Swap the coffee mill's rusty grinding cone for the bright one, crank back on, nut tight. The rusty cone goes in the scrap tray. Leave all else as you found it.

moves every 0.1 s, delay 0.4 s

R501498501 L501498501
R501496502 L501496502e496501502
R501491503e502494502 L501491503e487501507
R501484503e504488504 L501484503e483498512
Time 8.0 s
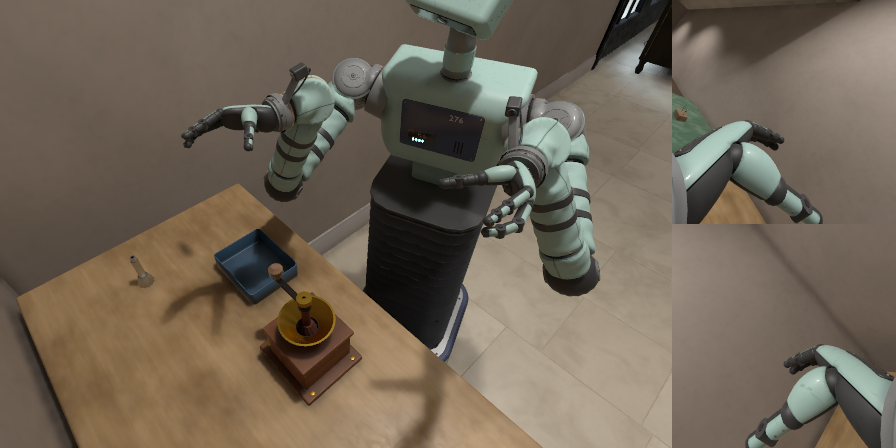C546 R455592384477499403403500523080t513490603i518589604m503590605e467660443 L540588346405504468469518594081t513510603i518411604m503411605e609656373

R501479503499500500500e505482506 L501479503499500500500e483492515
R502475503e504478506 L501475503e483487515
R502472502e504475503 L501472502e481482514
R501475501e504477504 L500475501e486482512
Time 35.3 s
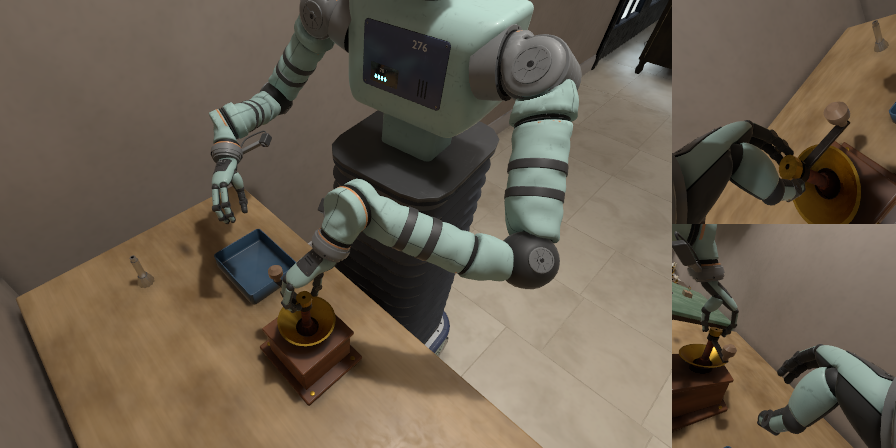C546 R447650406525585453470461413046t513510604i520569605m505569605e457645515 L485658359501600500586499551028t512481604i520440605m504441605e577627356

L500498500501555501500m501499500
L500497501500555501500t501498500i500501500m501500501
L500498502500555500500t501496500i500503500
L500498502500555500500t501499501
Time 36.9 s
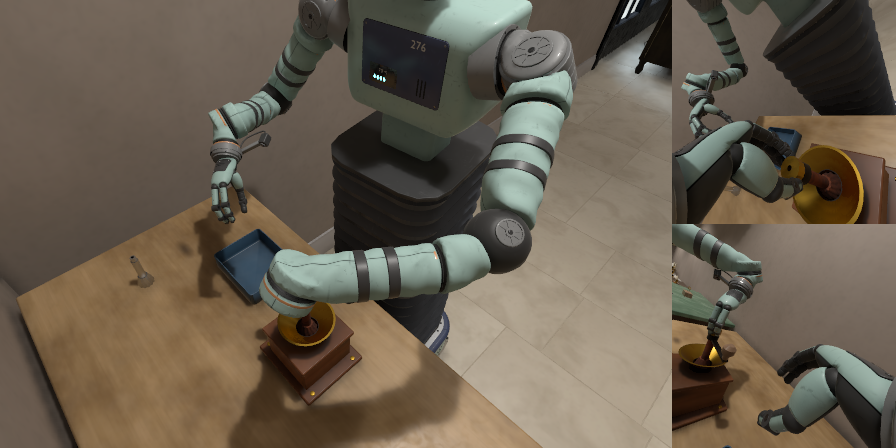C546 R447650406525585453470461413046t513510604i520569605m505569605e457645515 L485657358500600500528500404020t510478604i520445606m505446605e559611350

L502499502501445501500
L502499502500445501500
L502499502500445501500e492522513
L502499503500445501500
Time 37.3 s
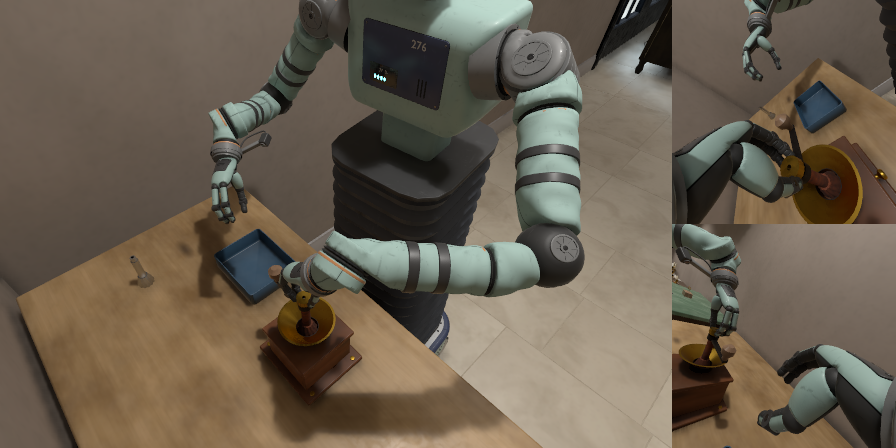C546 R447650406525585453470461413046t513510604i520569605m505569605e457645515 L485657358501600499590499456019t511477604i520445606m505446605e577615348

L501499502500445500500
L501499502499445500500
L501498502499445500500
L500498502499449500500
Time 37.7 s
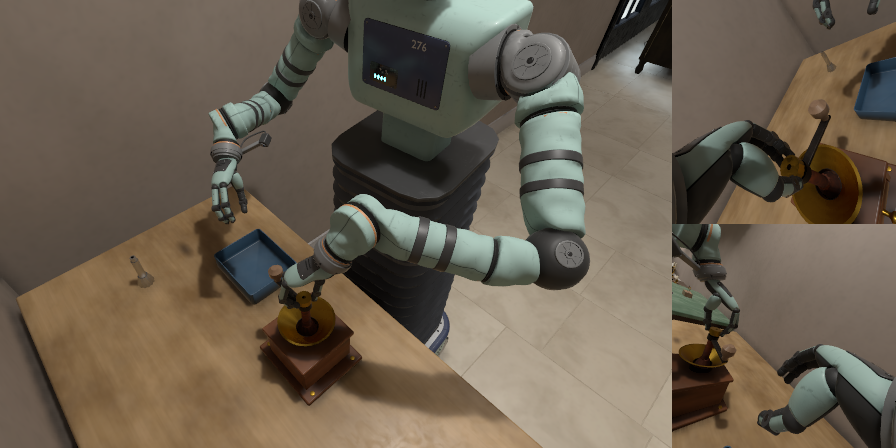C546 R447650406525585453470461413046t513510604i520569605m505569605e457645515 L485657358501600501594499535019t512477604i520445606m505446605e579621351

L500499502499468500500
L501499502
L501499502499498500500
hold
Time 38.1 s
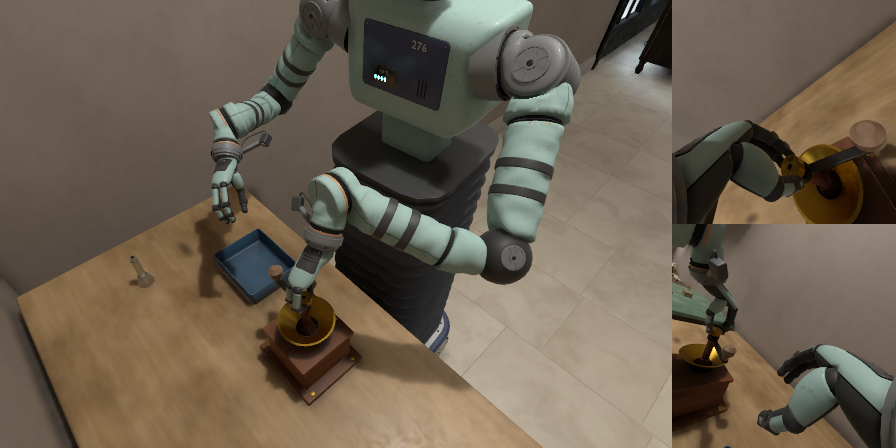C546 R447650406525585453470461413046t513510604i520569605m505569605e457645515 L485657358500600501537499593019t513477604i520444606m505446604e565633364

hold
L500499502500498500500t503484496i499510497m500507498
L500498502500501500500t501495499i500504499m500502499
L500498501500521501500t500501500i500499500m500499500
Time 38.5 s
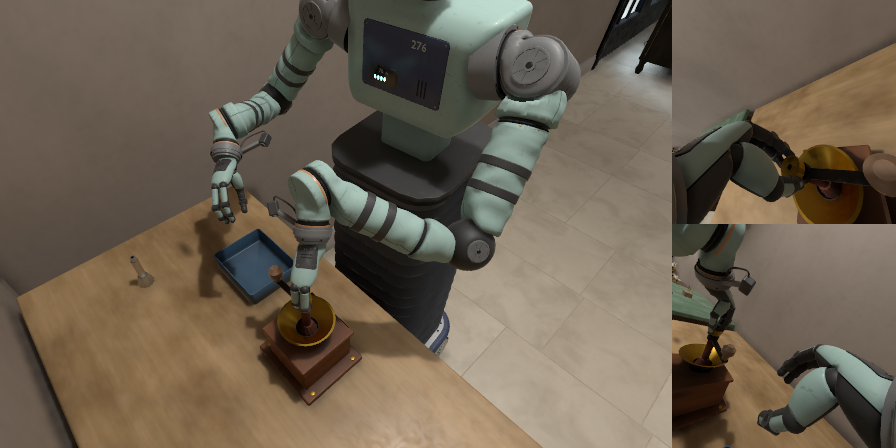C546 R447650406525585453470461413046t513510604i520569605m505569605e457645515 L485657358500600501510499599019t512477604i520445606m505446605e558639374

L500499501500543501500i500499500
L501499501500553500500t500502500i499498500m500499500
L502499501501556500500t500502500m500498500
L501498501501556501500t500504500i499496500m500497500
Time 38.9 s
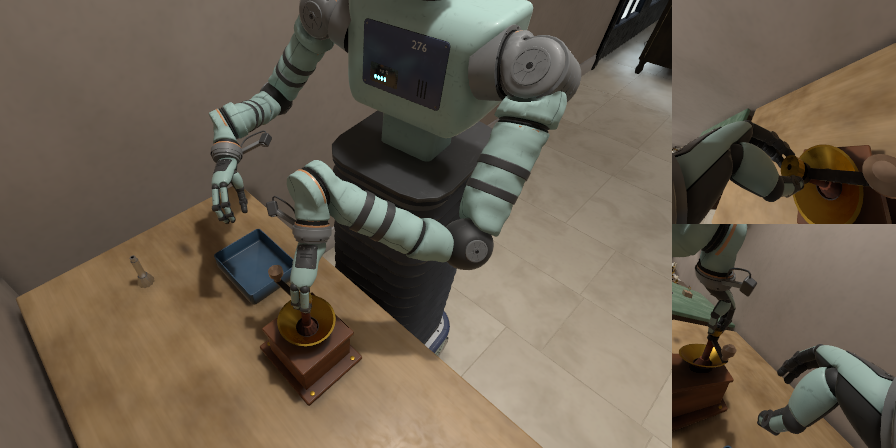C546 R447650406525585453470461413046t513510604i520569605m505569605e457645515 L485657358500600500510500599020t512478605i520444606m505446605e557639374

L501497501501556501500m500497500
L501497501501556501500m500498500
L500497501501555501500m500499499
L500497499501554501500e492486494
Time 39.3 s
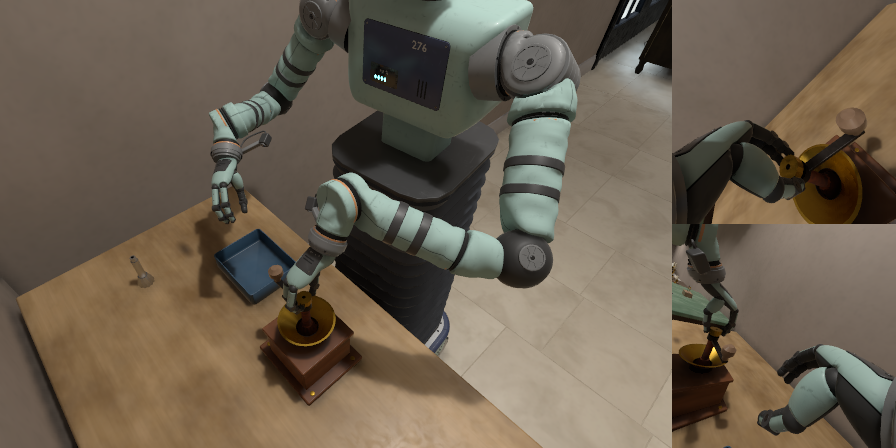C546 R447650406525585453470461413046t513510604i520569605m505569605e457645515 L485658358501600500574499567025t512480605i520442606m504443605e573625354

L500497499501555501500m500501500
L499498501501555501500i501500500
L500498501501555501500t500497500i501503500m501501501
L500498502500555501500t501494499i500505499m501501500
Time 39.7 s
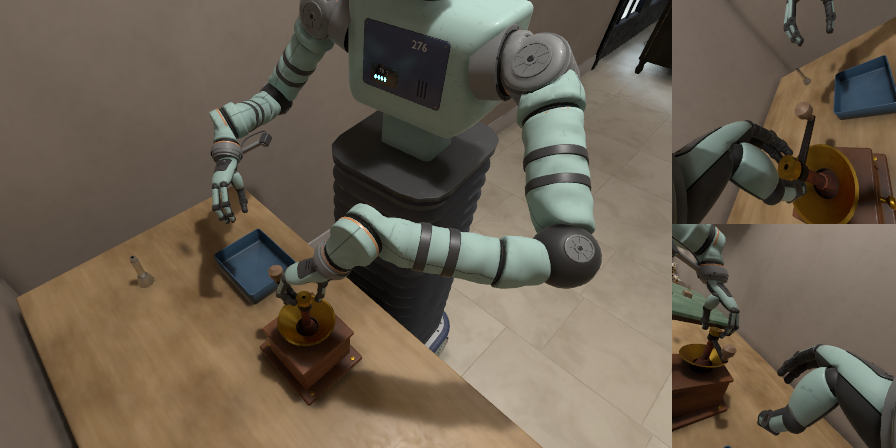C546 R447650406525585453470461413046t513510604i520569605m505569605e457645515 L485658359501600500599499490031t512483605i519439606m504440605e580614347

L500498502500555500500t500497500i500504499m501502500
L501498501500555500500t500495500i500507500m500505500
L501498501499551500500t500501500i500505500
L501498501499530500500i500505500m500505500
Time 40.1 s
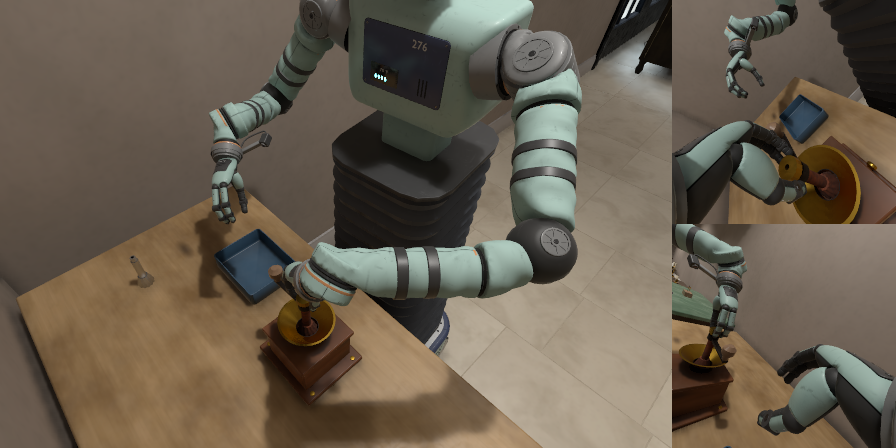C546 R447650406525585453470461413046t513510604i520569605m505569605e457645515 L485657358500600500560500420031t512483605i520439606m504441605e568611347

L501498501499505499500t500495499i500502499m500502499
L502498501499478499500t500485497i499505498m500504498
L502499500499457500500t501482496i499506498m500504498
L502499499500448500500t502482495i499506498m500504498
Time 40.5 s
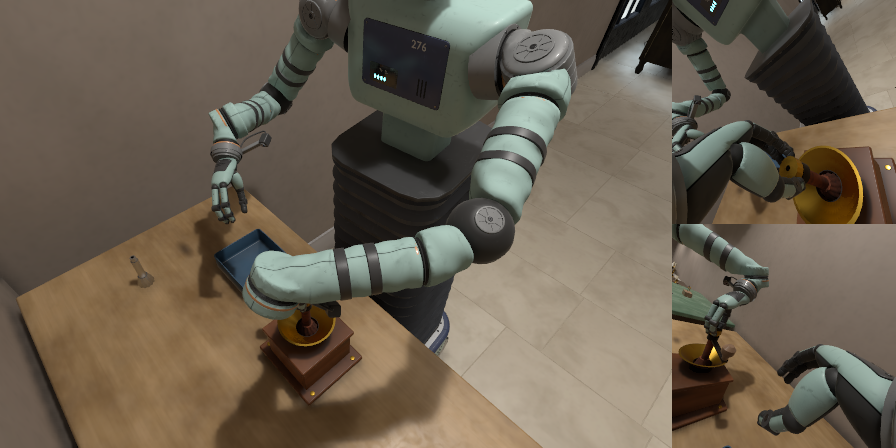C546 R447650406525585453470461413046t513510604i520569605m505569605e457645515 L485657358499600501483501401023t513480605i520444606m505444606e548605353

L502498500500445500500t503481495i499508498m500506498
L502498501500445500500t504481494i498509497m500508497
L502499501500445501500t504481494i498510497m500510496
L502499501500445501500t505481494e536505497
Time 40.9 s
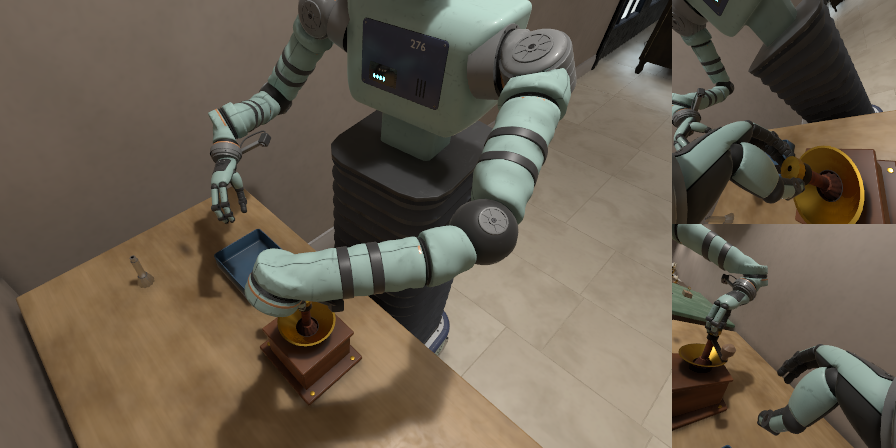C546 R447650406525585453470461413046t513510604i520569605m505569605e457645515 L485657359500600500508500400021t511479604i520445605m505445605e554607350

L502499501500445501500
L502499501500446501500
L502499502500446501500e503515507
L501499502500445501500
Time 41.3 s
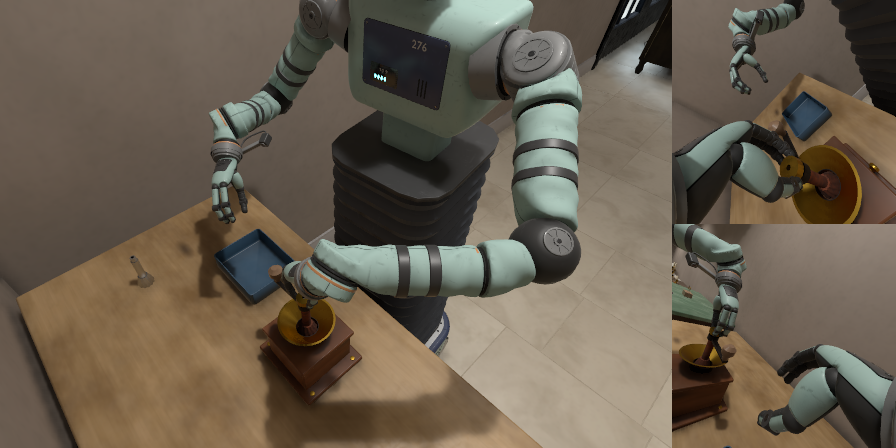C546 R447650406525585453470461413046t513510604i520569605m505569605e457645515 L485657358501600500579499438020t511477604i520445605m506444605e574611346

L501498501500445501500
L501498502500445501500
L501499502499445500500
L501499501499445500500
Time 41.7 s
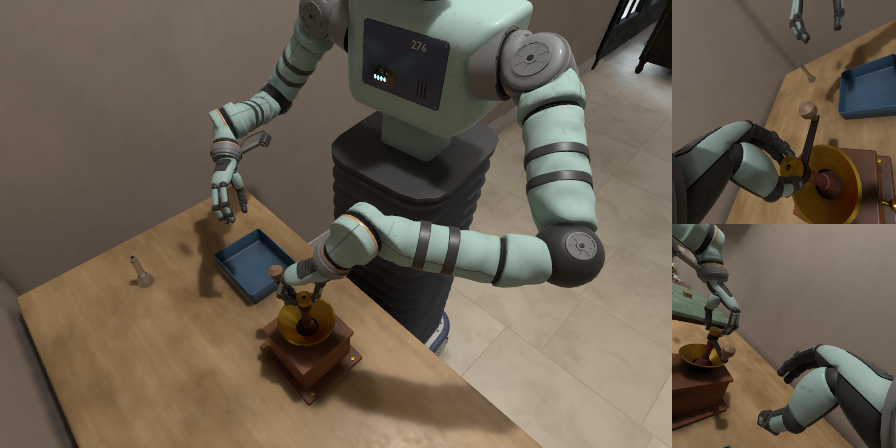C546 R447650406525585453470461413046t513510604i520569605m505569605e457645515 L485657358501600500599499515020t512477604i520445605m506444605e580614347

L501498501499448500500t503486496i498509498m499507498
L501498502499467500500t501495499i499503499m500502499
L501498501499491500500t499500500i500499500m500499500
L501499501499519500500t500501500i500499500m501499500
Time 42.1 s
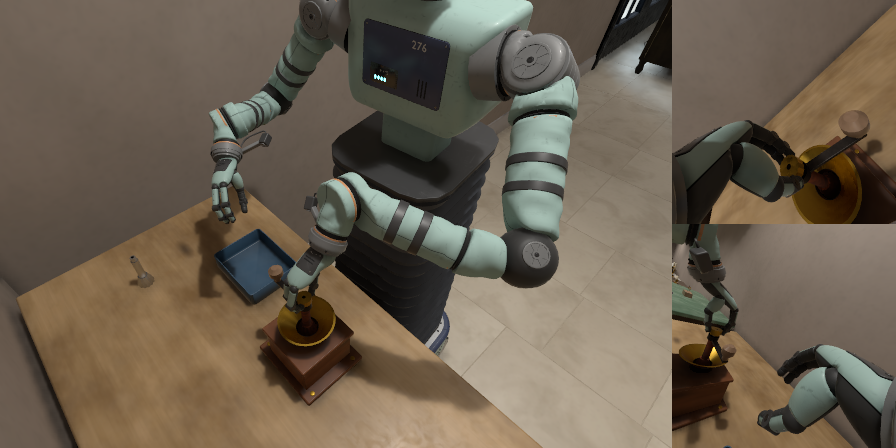C546 R447650406525585453470461413046t513510604i520569605m505569605e457645515 L485657358500600501556499583020t512477604i520444605m506444605e569624355

L502499500500543500500t500502500i500498500m500499500
L502498500500553500500t500503500i500498500m500498500
L501498500500555501500t500503500i500497500m500497500
L501498501501556501500
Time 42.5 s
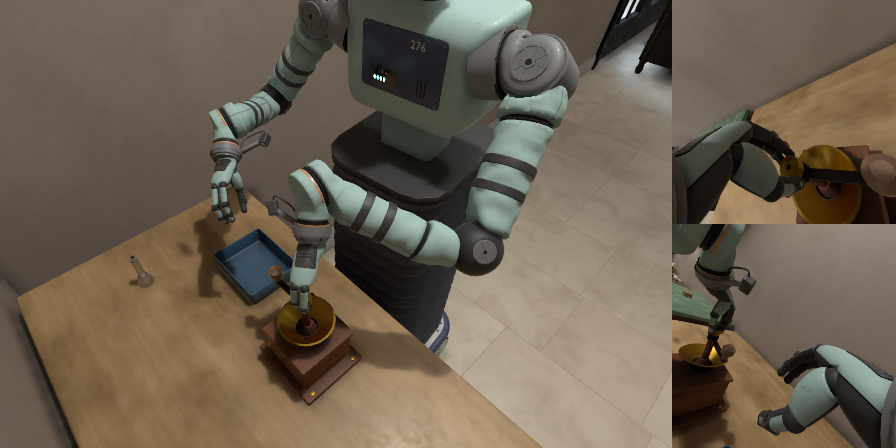C546 R447650406525585453470461413046t513510604i520569605m505569605e457645515 L485657359500600501511499599022t512478604i520443606m506443605e558633367

L501497501501556501500m500499500
L501498500501555501500
L500498500500555501500
L500497499500555501500
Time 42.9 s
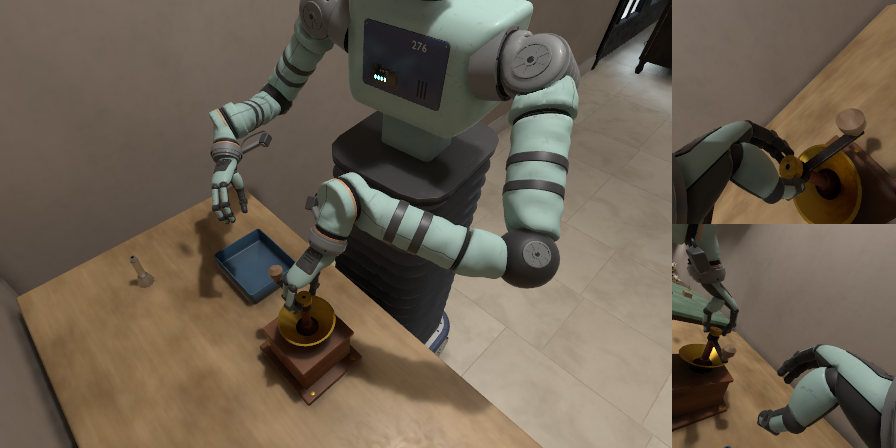C546 R447650406525585453470461413046t513510604i520569605m505569605e457645515 L485657359501600500574499568027t512481604i520441606m506441605e573621352

L500498499501555501500
L500498501501555501500
L500497502501555500500t500499500i500502500
L500497502500555500500t501494499i499504499m500503499
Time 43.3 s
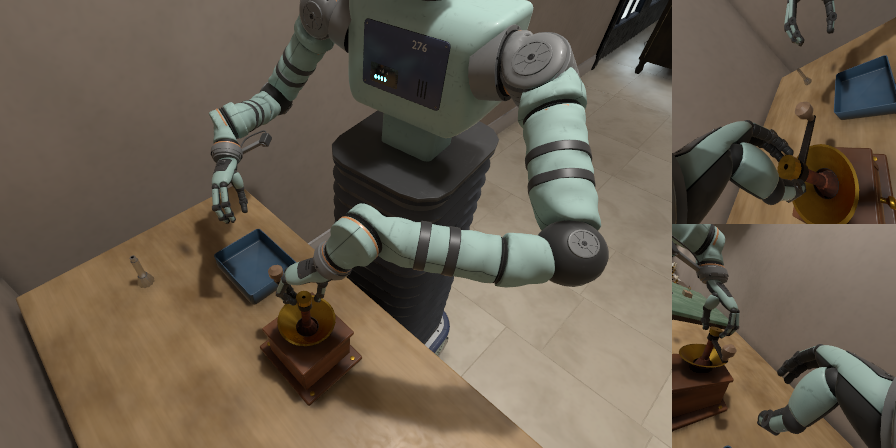C546 R447650406525585453470461413046t513510604i520569605m505569605e457645515 L485657359501600499600499490030t512482604i520439606m506439605e580610345

L500498502500555500500t500498500i500504500m500503500
L501499501500555500500t500496500i500506500m500505500
L500498501500551500500t500501500m500504500
L500498501499531499500i500506500m500505500
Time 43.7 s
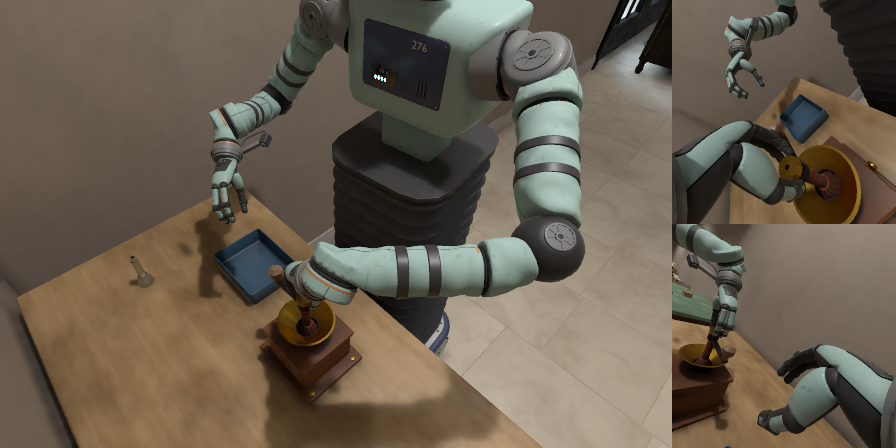C546 R447650406525585453470461413046t513510604i520569605m505569605e457645515 L485657358500600500560500420030t512482604i520439606m506439605e568608346

L501498501498506499500t500496499i499503499m500501499
L503499500499478500500t500486497i499506498m499503499
L503499499500456500500t501478494i498509496m499506497
L503499499500447500500t503478494m499508497
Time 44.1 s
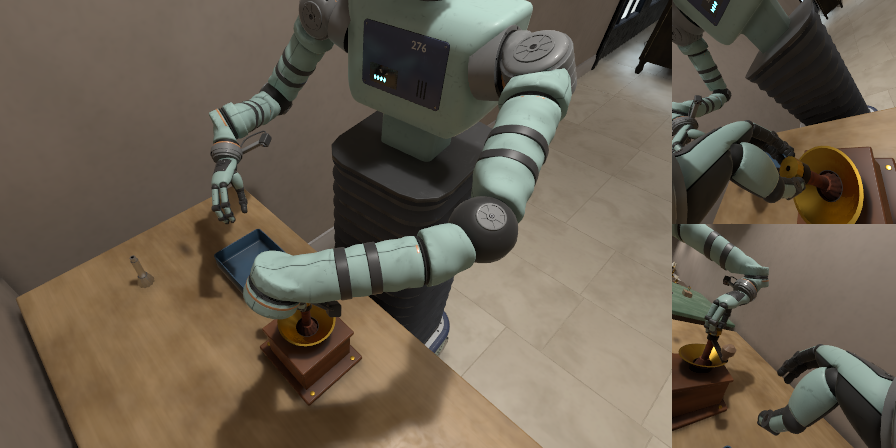C546 R447650406525585453470461413046t513510604i520569605m505569605e457645515 L485657358499600502483501401023t513480604i520444606m506443605e548604352

L502499500500446500500i498510497m500509497
L501498501500446500500i498511497
L501499501500445500500m500510496
L502499501500445501500t505481494
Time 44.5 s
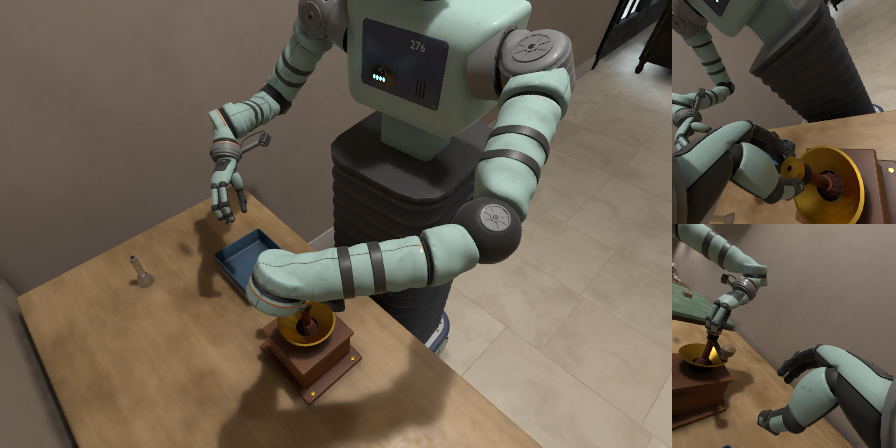C546 R447650406525585453470461413046t513510604i520569605m505569605e457645515 L485657359500600500509500400021t511479604i520446605m505445605e554606349

L502499501500446501500e524500498
L502499502501446500500
L502499502501446500500
L502499502500446501500
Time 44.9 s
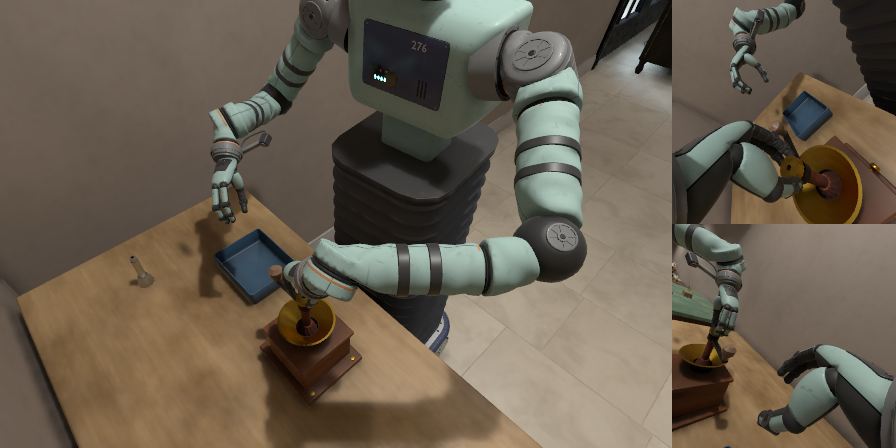C546 R447650406525585453470461413046t513510604i520569605m505569605e457645515 L485657358501600499579499439020t511478604i520445605m505445605e574608345

L501499502499445501500
L501499502499445500500
L501499501499445500500
L501499501499445500500
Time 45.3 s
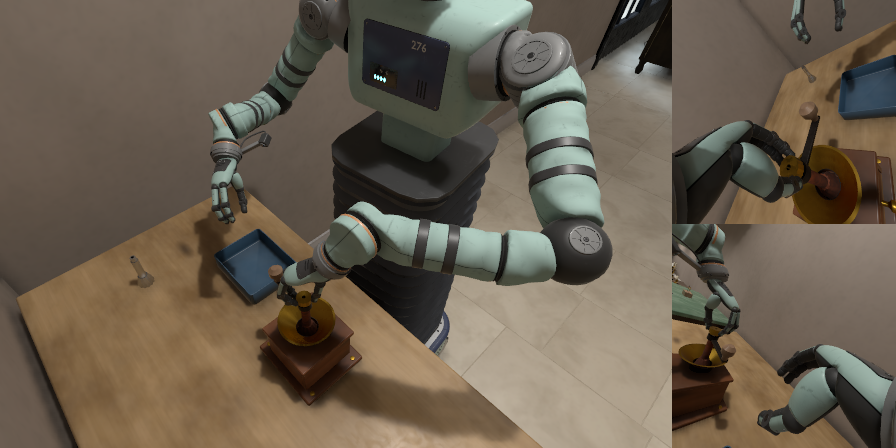C546 R447650406525585453470461413046t513510604i520569605m505569605e457645515 L485657358501600501599499515020t511477604i520445606m505445605e580609345

L501498502499449499500
L500498502499468499500
hold
hold
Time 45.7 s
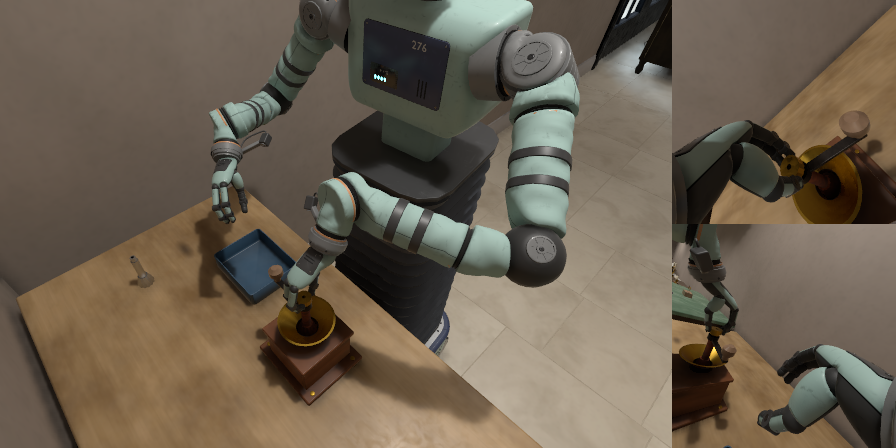C546 R447650406525585453470461413046t513510604i520569605m505569605e457645515 L485657358500600501555499583020t512477604i520445606m505445605e569619351

L501499501499500500500
hold
Lt504487496i498510497m500506498
Lt503490498i499507498m500504499
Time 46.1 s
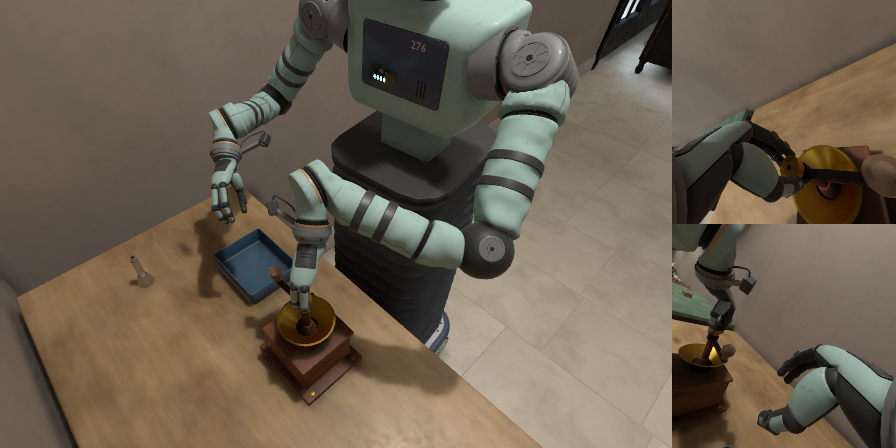C546 R447650406525585453470461413046t513510604i520569605m505569605e457645515 L485657358500600501510499600020t512477604i520445606m505445605e558626360

L501498501500499500500t501497499i499503499m500502499
L501498501500502500500t499500500i500499500m500499500
L501499501500521500500t500501500i500499500
L501499501500542500500t500501500i500498500m500498500
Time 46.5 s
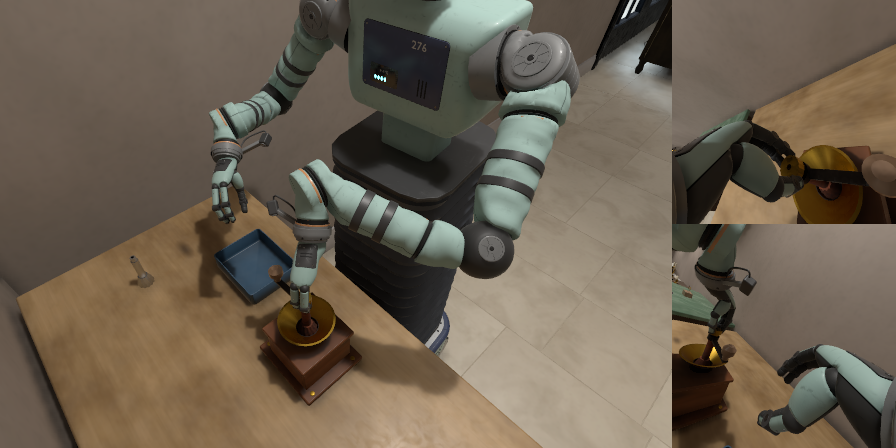C546 R447650406525585453470461413046t513510604i520569605m505569605e457645515 L485657358500600500510500600020t512477604i520445606m505445605e558626360

L501499500500553500500t500502500i500498500m500498500
L502498500501555501500t500504500i500497500m500497500
L502497500501555501500t500503500
L501498500501556500500
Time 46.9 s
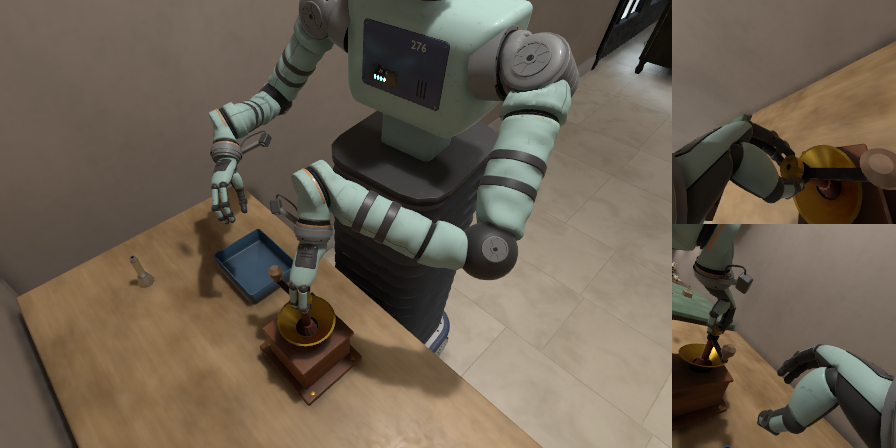C546 R447650406525585453470461413046t513510604i520569605m505569605e457645515 L485657359500600500522500597023t512479604i521443606m504443605e561624357

L501499500501556500500i500499500
L500498500501555501500
L500497499501554501500m501500500
L500498499501554501500
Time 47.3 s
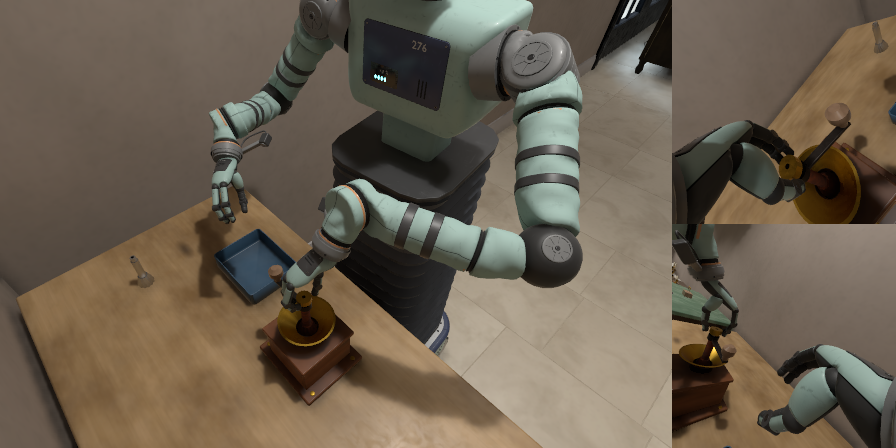C546 R447650406525585453470461413046t513510604i520569605m505569605e457645515 L485657359501600500586499551029t512482604i521440606m505440605e576614348

L500498501501554501500
L500497502501555500500t501498500i499502499m500502500
L500497501500555500500t501495499i499505499m500502499
L500498501500555500500t501498500i499504500m500502500
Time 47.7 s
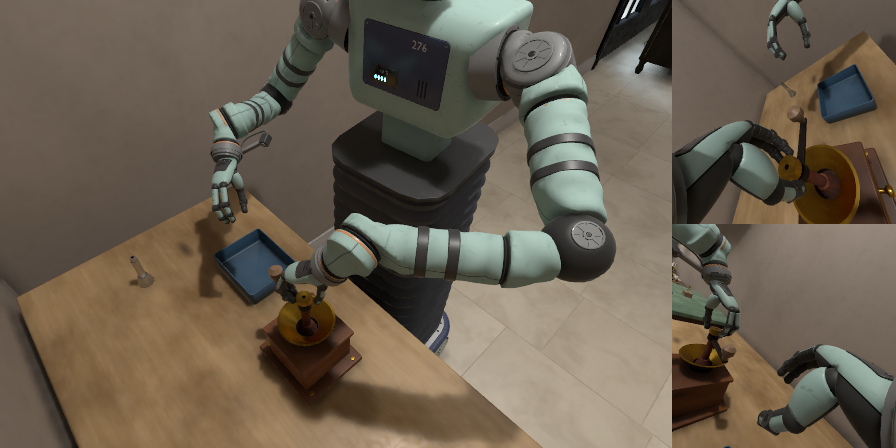C546 R447650406525585453470461413046t513510604i520569605m505569605e457645515 L485657358501600499595499469030t512482604i521439606m505439605e579606344

L500499502500555500500t500496500i500504500m500505500
L501498502499551500500t500502500i500504500
L501498501499531500500i500505500m500505500
L501498501499506499500t500499500i500501500m500501500
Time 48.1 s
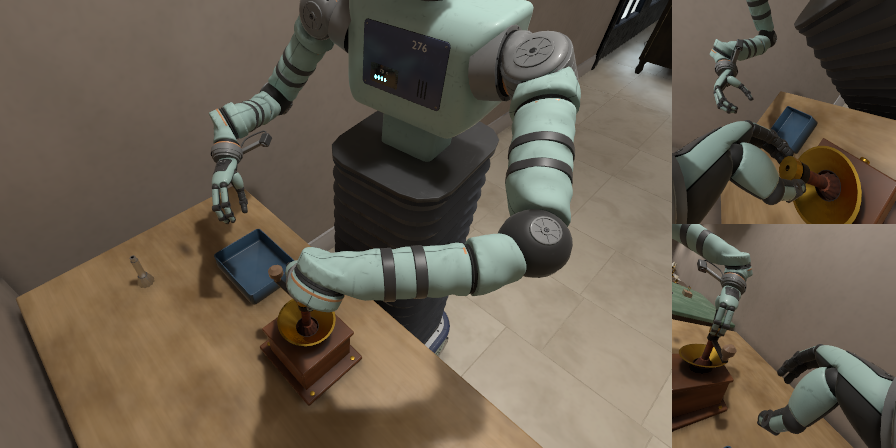C546 R447650406525585453470461413046t513510604i520569605m505569605e457645515 L485657358500600500542500409028t513481604i520441605m505441605e563605346

L502498500499479499500t500490499i500503499m500502499
L503499499499457499500t501482496i499506498m500505498
L503499499500448500500t502478494i499509497m500508497
L502499500500447500500m499508497
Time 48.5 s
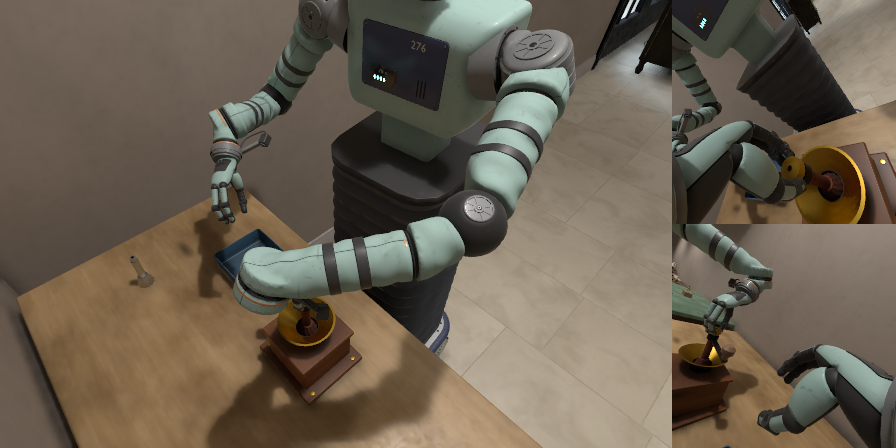C546 R447650406525585453470461413046t513510604i520569605m505569605e457645515 L485657359499600501476501403024t513481604i520445606m505445605e546602352

L502499500500447500500t505480494i498511497m499510496
L502499501500446501500
L502499501500446501500
L502499501500446501500
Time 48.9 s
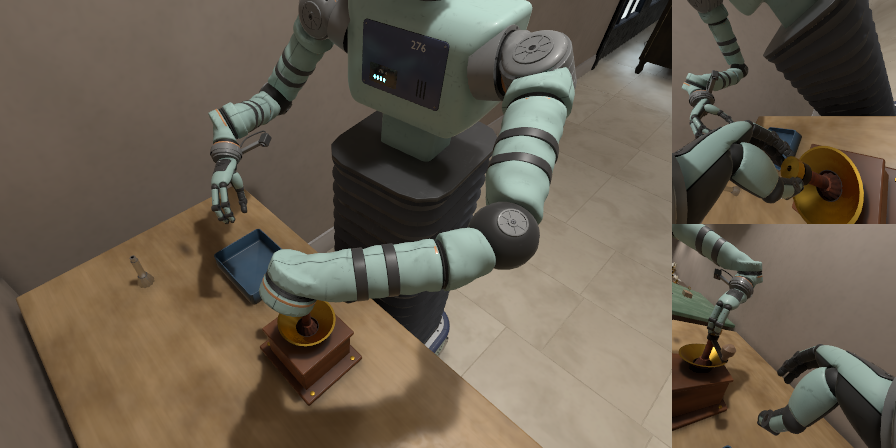C546 R447650406525585453470461413046t513510604i520569605m505569605e457645515 L485657358500600500528500404020t511478604i520445605m505446605e559605347

L502500501500447500500
L502500502501447500500
L502499502500446501500
L501499502499446501500
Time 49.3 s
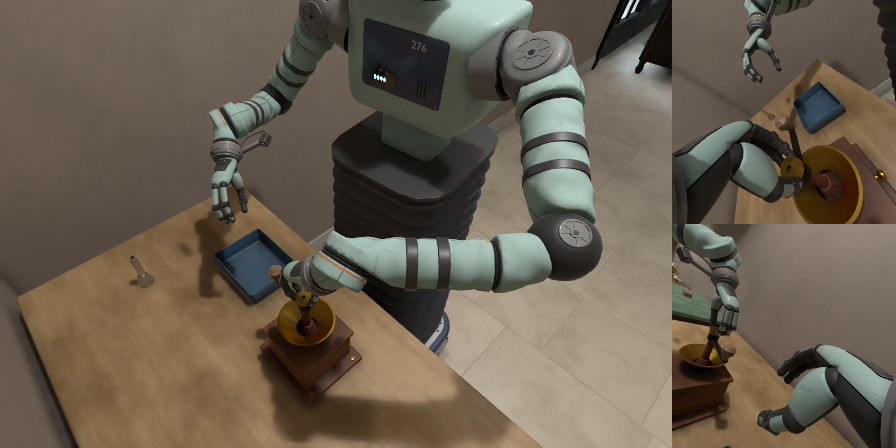C546 R447650406525585453470461413046t513510604i520569605m505569605e457645515 L485657358501600499589499454020t512478604i520445606m504446605e576605344

L501499502499446500500
L501499501500446500500
L501499502499446500500
L501499502499450499500i498513496
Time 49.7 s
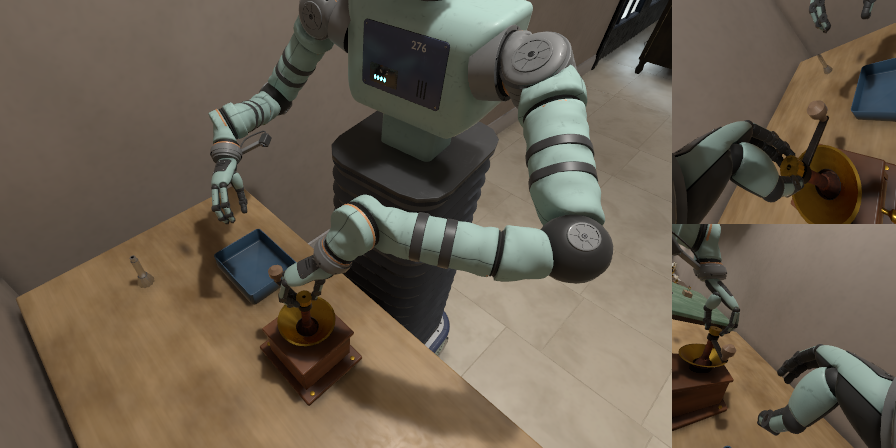C546 R447650406525585453470461413046t513510604i520569605m505569605e457645515 L485657358501600501595499532019t513477604i520445606m504446605e578608344

L500498501499469499500
L500497501
L501495501499498500500
L501494501
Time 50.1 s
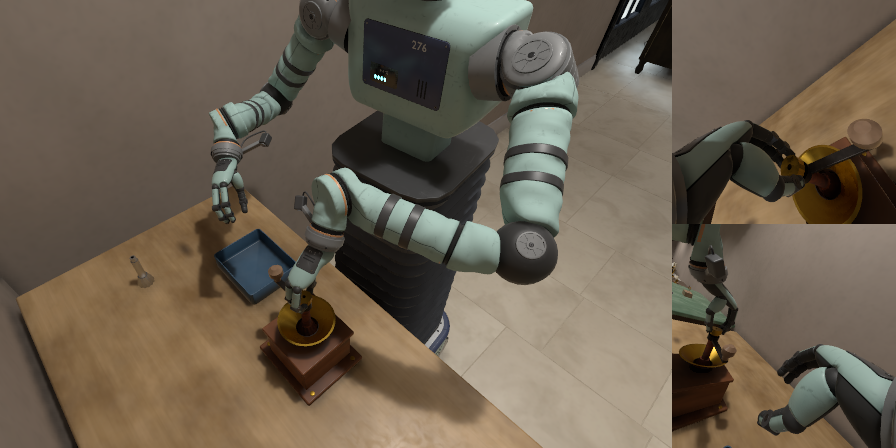C546 R447650406525585453470461413046t513510604i520569605m505569605e457645515 L485657358499600502541499591019t514477604i520444606m504446605e565617351

hold
hold
L501498501
hold
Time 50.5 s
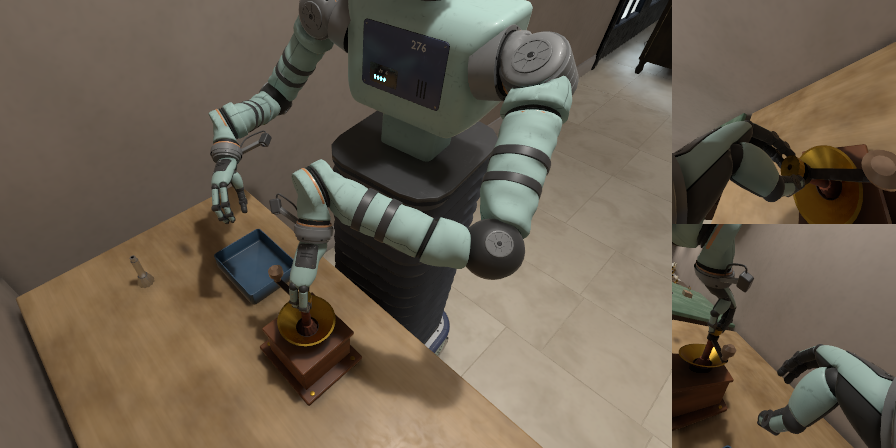C546 R447650406525585453470461413046t513510604i520569605m505569605e457645515 L485656358500600501515499599019t514477604i521445606m504446605e558620355

hold
L501496501
L501492501t501481494m501508497
L501486501499501500500
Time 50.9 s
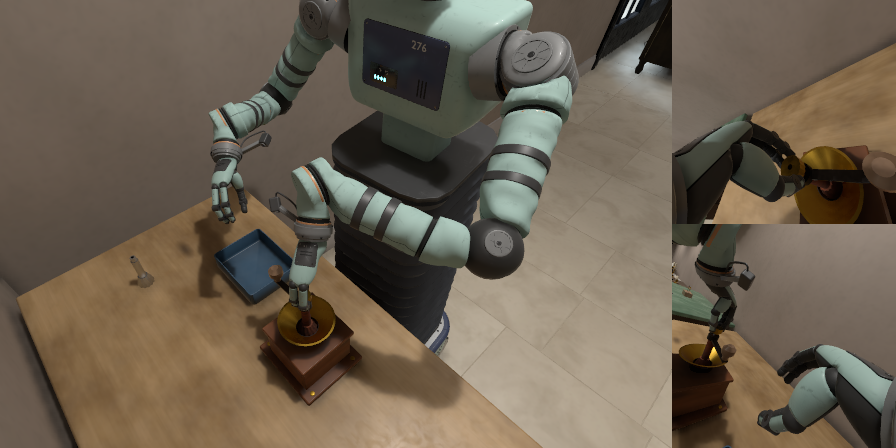C546 R447650406525585453470461413046t513510604i520569605m505569605e457645515 L485656358500600501515499599019t514477604i521445606m504446605e558619355

L502481499499503501500
L503481496498509502500
L505485494497516503500
R503498497501499500500 L508492491495523505500
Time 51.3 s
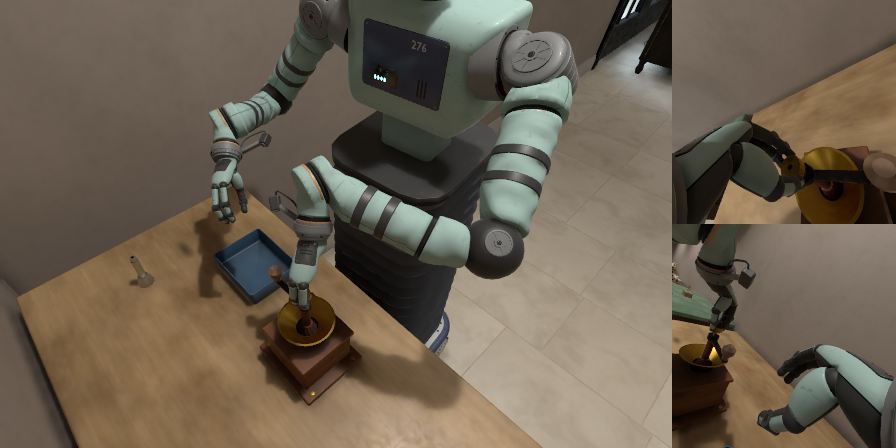C546 R447650406525585453470461413046t513510604i520569605m505569605e457645515 L485654359500600501515499599019t514478604i521445606m505447605e558619355

R505496493502496500500 L509496488493529506500
R508494486504492500500 L510498486493532506500
R510493480505489499500 L509499486493532506500
R511492475506487498500 L509500486493532507500e547479491
